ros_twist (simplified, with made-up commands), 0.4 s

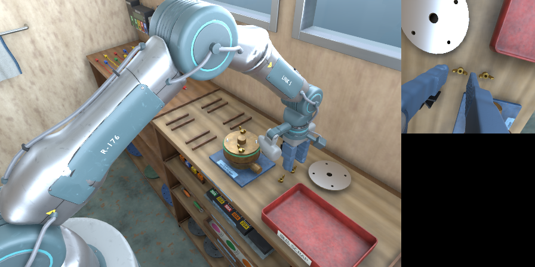R 681 -20 49, 0 0 -100, -100 6 0, 38. Base. Camera 162 -356 676, 41 65 -64, 80 -59 -8

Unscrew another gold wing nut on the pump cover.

twist: {linear: {x: 0.002, y: 0.021, z: 0.151}, angular: {x: 0.00, y: 0.01, z: -1.28}}
gripper: {position: 0.038}
cmd_vel: {linear: {x: 0.000, y: 0.000}, angular: {z: 0.000}}
